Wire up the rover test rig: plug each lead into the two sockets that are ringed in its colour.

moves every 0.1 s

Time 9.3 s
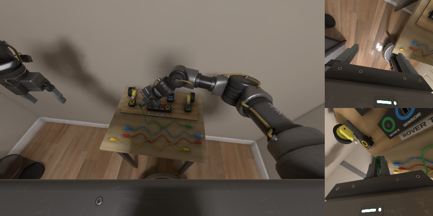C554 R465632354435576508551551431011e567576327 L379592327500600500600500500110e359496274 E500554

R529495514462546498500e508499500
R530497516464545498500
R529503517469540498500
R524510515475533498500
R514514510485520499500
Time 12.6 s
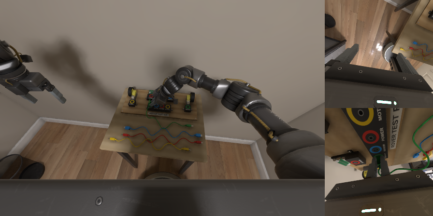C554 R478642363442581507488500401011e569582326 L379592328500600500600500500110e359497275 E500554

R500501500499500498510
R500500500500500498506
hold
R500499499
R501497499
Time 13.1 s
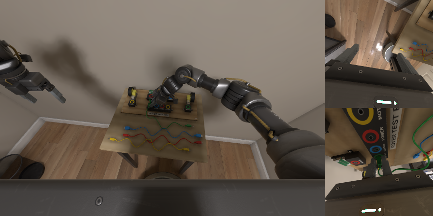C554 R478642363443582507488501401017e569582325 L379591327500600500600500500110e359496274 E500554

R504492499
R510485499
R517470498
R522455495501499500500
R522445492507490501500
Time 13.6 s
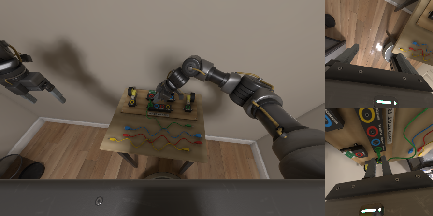C554 R485628361443582508490502401017e576577326 L379592327500600500600500500110e359496273 E500554

R519440488514479501500e529466503
R511441483523468501500e527464502
R502444479529461502512e520466502
R490453472534456502500
R480463467537454502500
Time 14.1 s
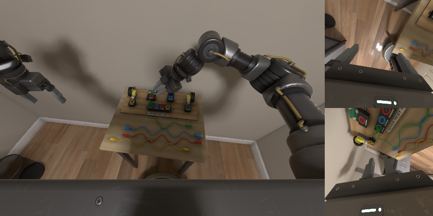C554 R487601351437577508546546424029e587561327 L379592327500600500600500500110e359496274 E500554

R471479463540453502500
R467494464541454502500
R465509466542455502500
R465519469543456502500
R468528474544458502500
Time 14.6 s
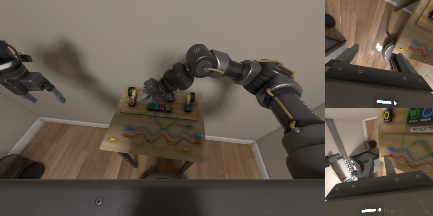C554 R470603334428569508569570519029e582563328 L379592327500600500600500500110e359496274 E500554

R471534477545458502500
R474541481546460502500e490536493
R476546484545463502500e492539490
R479552487543466502500e494542487
R483554490539470502500e495541485
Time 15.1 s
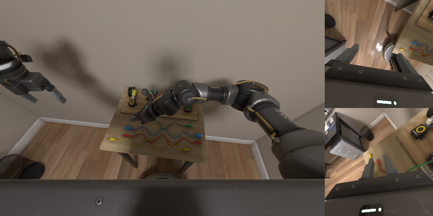C554 R458625326421561508528524593029e576580325 L379592327500600500600500500110e359496274 E500554

R488551495530478502500
R492545497521485501500
R495533499510493501500
R498521500
R499511500501500500500
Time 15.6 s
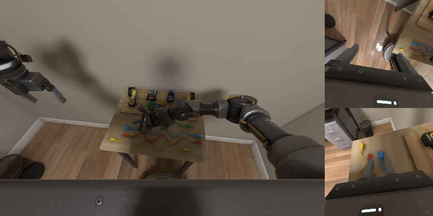C554 R454642324418557508510500599029e574594319 L379592327500600500600500500110e359496274 E500554

R500504500
hold
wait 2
R493502502
R485506504499501500500
R479514504
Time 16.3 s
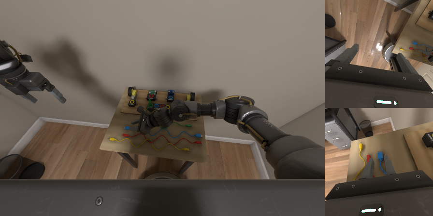C554 R451644325419557509511500599029e571595319 L379592327500600500600500500110e359496274 E500554

R479519505
R484518503
R492512501
R497507500
hold
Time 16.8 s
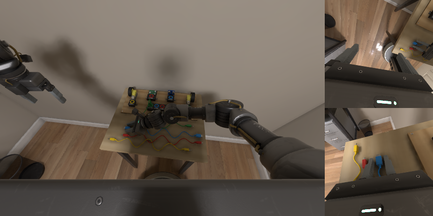C554 R445651326419557509511501599029e564599317 L379592327500600500600500500110e359496274 E500554

hold
R501500500500501500471
hold
hold
R500500499
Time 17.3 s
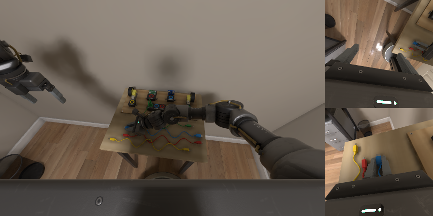C554 R445651327419557510512500599016e564599317 L379592327500600500600500500110e359496274 E500554

hold
hold
R502493500
R506484501
R511468504
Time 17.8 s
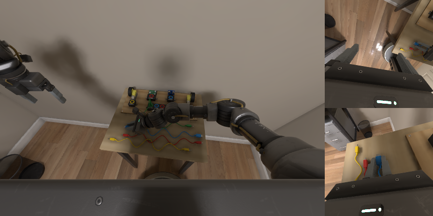C554 R446647327419557510512500599016e565598317 L379592327500600500600500500110e359496274 E500554

R516455507499501500500
R521446511492505500500
R523445513482512500500
R525449516470521499500
R525453517460530499500
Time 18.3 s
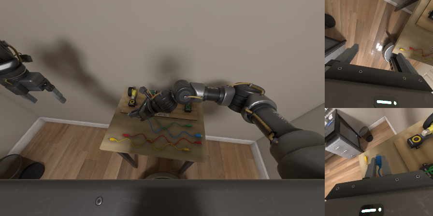C554 R457621333421560510532528590016e574583324 L379592327500600500600500500110e359496274 E500554

R525460518455535498500e511467510
R526465519453538498500
R527471520454539498500
R528477521455540499500
R530486524456541499500
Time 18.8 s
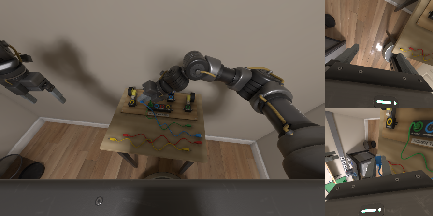C554 R471606343428569509569571511016e580570327 L379592327500600500600500500110e359496274 E500554

R531494526457542498500
R530505526459542498500
R528515525460544498500
R525528523460545498500
R520535521462545498500
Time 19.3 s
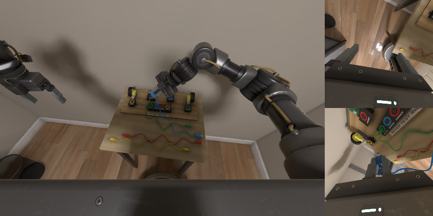C554 R485613355436577507543543420016e583570326 L379592327500600500600500500110e359496274 E500554

R516544518463545498500
R511547516467543498500
R506547511475533498500
R501541508484523498500
R498531504492511499500
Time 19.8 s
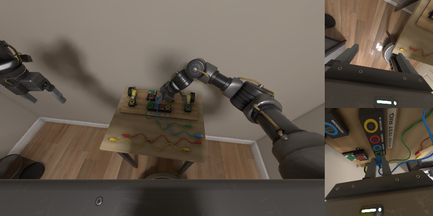C554 R488635361443582506489500401016e579582323 L379592327500600500600500500110e359496273 E500554

R497519502
R498509501
hold
hold
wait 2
R499501499
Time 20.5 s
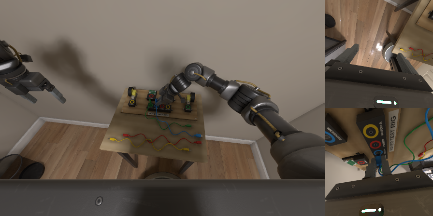C554 R488638362443582506488500401016e577585323 L379592327500600500600500500110e359496274 E500554

R499503499500501500500
R499505499
R499506500
R500506500
R500507500
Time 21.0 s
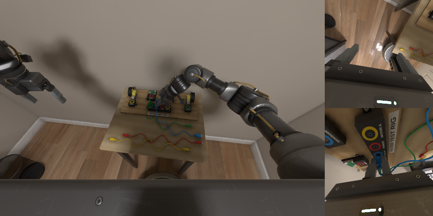C554 R487640362443582507487500401016e577586322 L379592328500600500600500500110e359496274 E500554

R500509500500500499500
R500510500
R500512500
R500514500
R500516500
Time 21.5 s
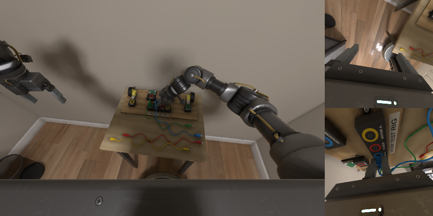C554 R487641362442581508487500401016e577587323 L379592328500600500600500500110e359497275 E500554

R500518500
R500518500
hold
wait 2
L498502501500500499500
L495503499502501497500
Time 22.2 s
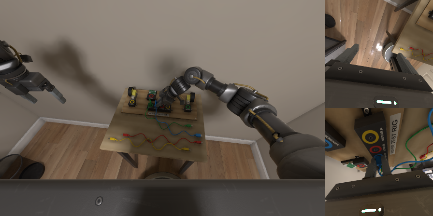C554 R487642362442581508487500401016e577587322 L379592328501600500600499500110e359497274 E500554

L491505497504502495500e486508481
L489508495505504493500e481512474
L490512493507505491500e478518469
L494516492509506489500e474527464
L500519494511508487500e473535462
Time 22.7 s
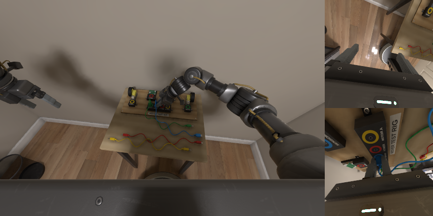C554 R487642362442581508487500401016e577587322 L375596324514598511599487493110e349505261 E500554

L508524496513510485500e472545462
L519527499515512484500e475554467
L531528504516514483500
L543525510518516483500
L555522515520517482500e489572491
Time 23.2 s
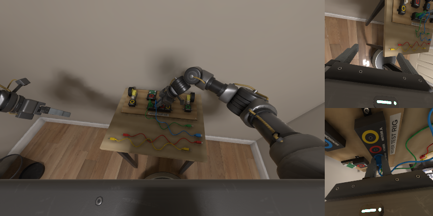C554 R487642362442581508487500401016e577587322 L386608323545585529587466465110e337532246 E500554

L566515518522518483500e494573500
L574507520523519484500e501570512
L577499520523519485500e507561521
L580492519523519486500e511555528
L577487515522518487500e515547533
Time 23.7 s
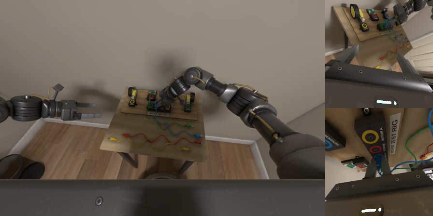C554 R487642362442581508487500401016e577588322 L423611331575555536559467427110e338566253 E500554

L571483510520517489500e516538533
L561482506517514491500e516529531
L551483503515512493500e515522528
L539486501511509495500e513515523
L527489501508506496500e509509516
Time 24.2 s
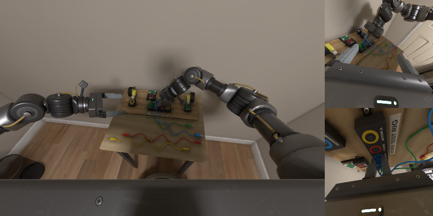C554 R487642362442581508487500401016e577587322 L453602333590533529535485408110e346580268 E500554

L515494501504504498500
hold
hold
L499501503
hold
R500513500 L501502502501500500460
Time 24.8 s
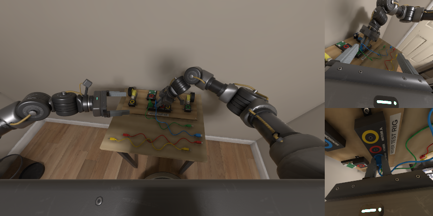C554 R487642362442581508487500401016e577587322 L457600333591530527532488406110e348581271 E500554

R500507500 L507504499503501501460
R500501500499500498510 L515506494508504503460
R500500500499500498506 L526510487520510508460
L535514481533516512460
L539518477543522516460
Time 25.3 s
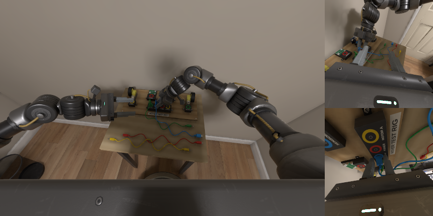C554 R487642361443582507487500401025e576587322 L467604327592532524519516403053e352586274 E500554

L537519478548525517471
L535519479551528517500
R501499500 L532518482551528515500
R505493499 L530519482551530513500
R511485498 L529518482551531512500
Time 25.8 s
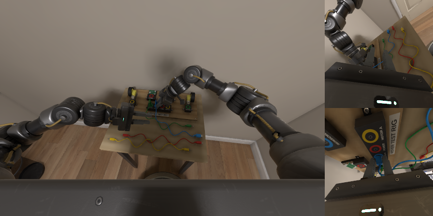C554 R488641361444582507487500401022e577586322 L484613317590541512469582452024e364596285 E500554

R521471497e522484502 L529518482551532511500e526511522
R530460496501499500500e530477502 L529519483551533510500
R538453494504494501500e541466501 L529520483550534508500
R542453492508488501500e546465496 L529520483549535506500
R545456489515479501500e550467490 L529522482549536505500
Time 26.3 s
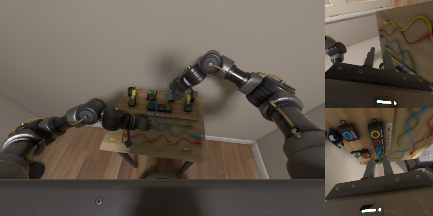C554 R503622359443581508495505400022e593574322 L498623309587549500458575551024e379602295 E500554

R546461487521471501503e553466484 L531523482548536504500
R548467485526465501500e555471477 L533526481547536502500
R550471484529462502500e554478471 L534528482544535501500
R551477482531461502500 L530529484535529500500
R552481481532461502500 L526527488525522500500
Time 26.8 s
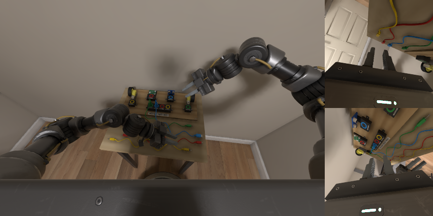C554 R527606352436577508547547425025e620561310 L514636300582556489505512599024e396609301 E500554

R553486480532464501500 L518522492514512500500
R550489480529468501500 L510515496
R545493481524474501500 L503508498
R537495484517481501500 L501503499
R526498489511489501500
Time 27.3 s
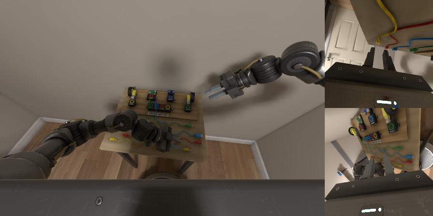C554 R550601342431571509570570483025e639558289 L519643298581557488515500599024e402613300 E500554

R517499493506494500500
R507500497502497500500
hold
R499500500
hold
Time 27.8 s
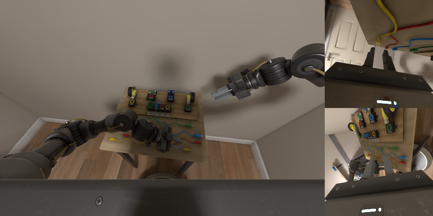C554 R555600340430571509570571491025e642557285 L519643298581557488515500599024e402613300 E500554

hold
L504502499
L510505497
L515511495500501500500
L517518495
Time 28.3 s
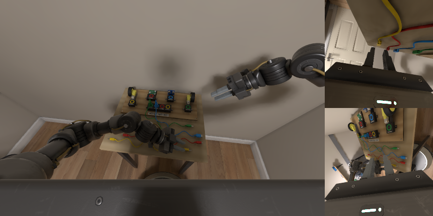C554 R555600340430571509570571491025e642557285 L524646296581557487516500599024e405614300 E500554

L514519496
L509514498
L504508499
hold
hold
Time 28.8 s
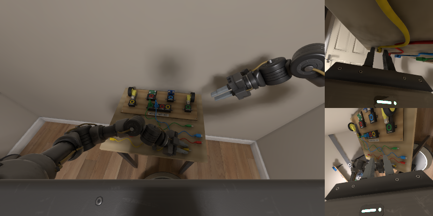C554 R555600340430571509570571491025e642557285 L527651295581557487516500599024e409618298 E500554

L500500500500500500476
hold
hold
R500500500
hold
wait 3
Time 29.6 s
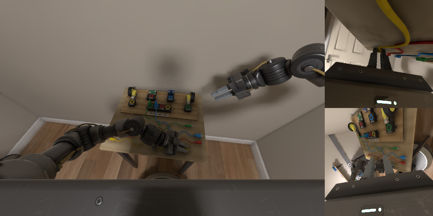C554 R555600340430571509570571491025e642557285 L527651295581557487516500599011e409618298 E500554

L497493502499499500500
L493484505496496501500
L487474513485486504500
L483469520472476508500
L481469529463466510500
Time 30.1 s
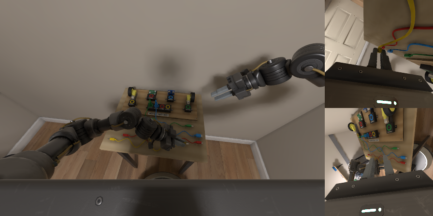C554 R555600340430571509570571491025e642557285 L522640302579560490492526596011e407613302 E500554

L481473533458460511500
L483478534457457510500
L484481533457455508500
L485485533459454507500
L486487533460453506500
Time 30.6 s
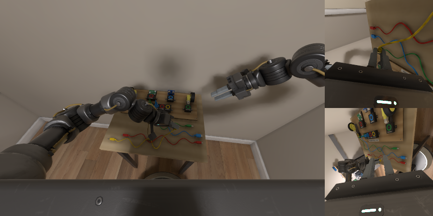C554 R555600340430571509570571491025e642557285 L513630319572569501433570526011e405602311 E500554

L487488533461453504500
L487489533461451503500e500476515
L486491534462451502500e498473515
L486492535463450501500e497470516
L486494538464448499500e498474513
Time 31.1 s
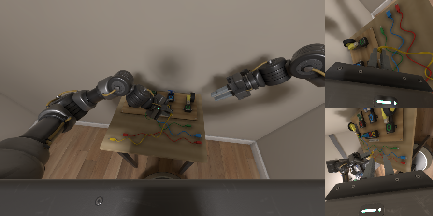C554 R555601340430571509570571491025e642557285 L507626336564576512452551429011e405590318 E500554

L487496540466447498500e501478511
L489502543467447496500e503482509
L491509544470449495500e508489507
L496519538476457496500
L501525529482467496500
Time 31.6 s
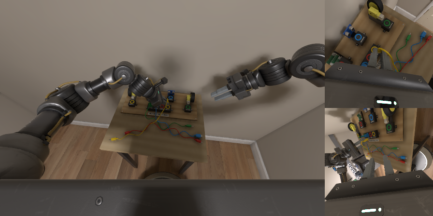C554 R555601340430571509570571491025e642557285 L503630356554581521529506404011e408584322 E500554

L504525517490481498500
L504518508
L502510502500499500500
hold
hold
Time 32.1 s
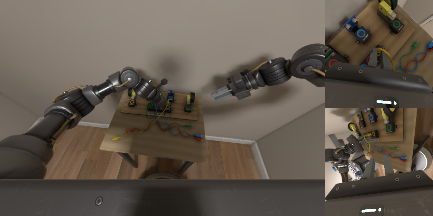C554 R555601340430571509570571491025e642557285 L504637359553582522539500408011e411588321 E500554

hold
hold
hold
hold
hold
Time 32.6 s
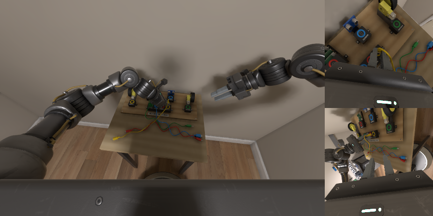C554 R555601340430571509570571491025e642557285 L504637359553582522539500408011e411588321 E500554

hold
hold
hold
hold
hold
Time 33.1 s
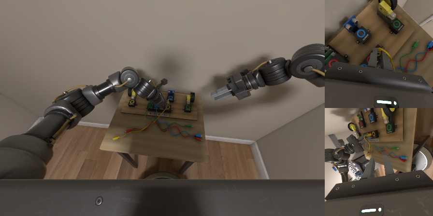C554 R555601340430571509570571491025e642557285 L504637359553582522539500408011e411588321 E500554

hold
L500501499
L500503499
L500505499
L500506500
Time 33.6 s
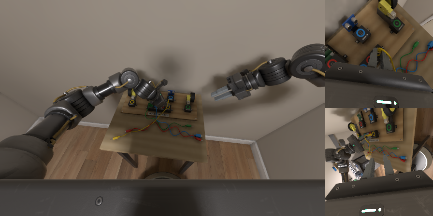C554 R555601340430571509570571491025e642557285 L504638359553582522539500408011e411589321 E500554

L500506500
L500506500
L500505500
L500506500
L500507500
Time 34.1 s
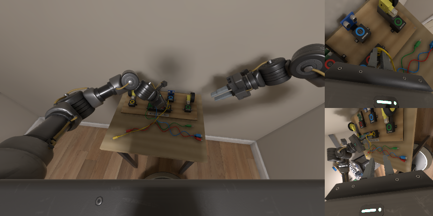C554 R555601340430571509570571491025e642557285 L504640359553581523539500408011e411590320 E500554

L500509500
L500509500
L500509500
L500511500
L500513500
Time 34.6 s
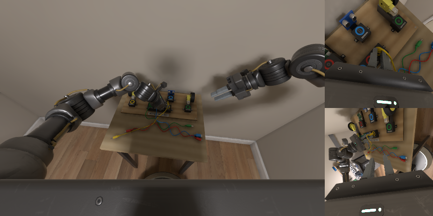C554 R555601341430571509570571491025e642557286 L504642360554581523539500408011e411592320 E500554

L500515500
L500516500
L500514500
hold
hold
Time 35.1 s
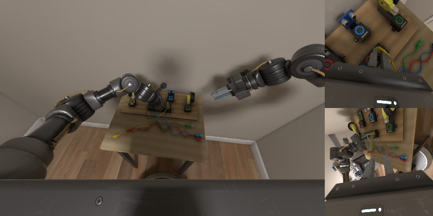C554 R555600341430571509570571491025e642558286 L504643360555580523539500408011e411593320 E500554

hold
hold
L500507500
L500501500499500502510
L500500500499500502506
hold
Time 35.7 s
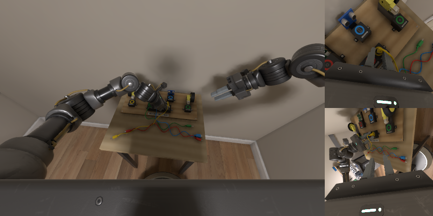C554 R555601340430571508570571491025e642557285 L504643359553582523539500408021e411592319 E500554

L500499499
hold
hold
L499499500
L496494498
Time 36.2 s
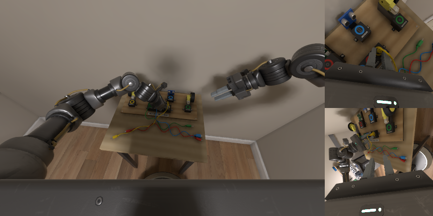C554 R555601340430571509570571491025e642557285 L504642359553582523539500408017e411592319 E500554

L491485496
L483470491
L478458487501502500500e476474506
L479449482506514502500e471459509
L485448477513529504500e475455509
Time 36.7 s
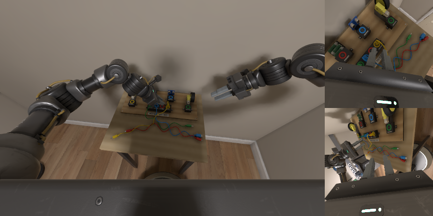C554 R555600340430571509570571491025e642557285 L495624353554581521528506404017e402581321 E500554

L497452472520542505500e484459508
L509461469525550505507e492461508
L519472469528554503500e502469508
L525481470529554501500
L529491471530554499500
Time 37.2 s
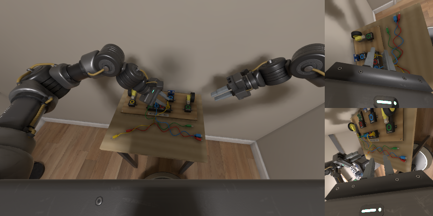C554 R555600340430571509570571491025e642557285 L502608338562578506449547428024e399565325 E500554

L530496474531552497500
L531503475532552495500
L530507477533551494500
L529511479534550492500
L528514480534549489500
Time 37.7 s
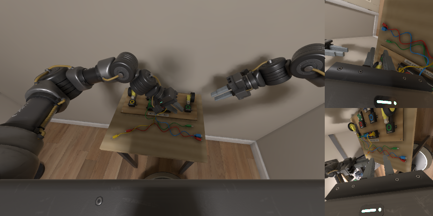C554 R555600340430571509570571491025e642557285 L517611327569572490431569523024e408568327 E500554

L527519481535549487500e515514500
L526522482536548485500e516513500
L525525483537546483500e516514499
L524530483537545482500
L523536485537543480500
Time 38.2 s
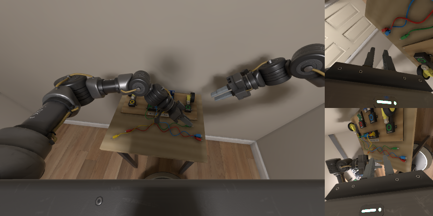C554 R555601340430571509570571491025e642557285 L530624318573563474499539592024e417575327 E500554

L521540487535540480500
L517541489528531483500
L514537492520521487500
L508529495511511492500
L504519497
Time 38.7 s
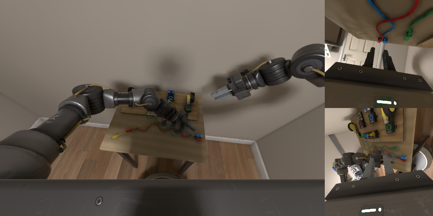C554 R555601340430571509570571491025e641557285 L537642314575557466542500591024e425585325 E500554

L502509499
hold
hold
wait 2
L501503501500496501489
L503507501500492501500
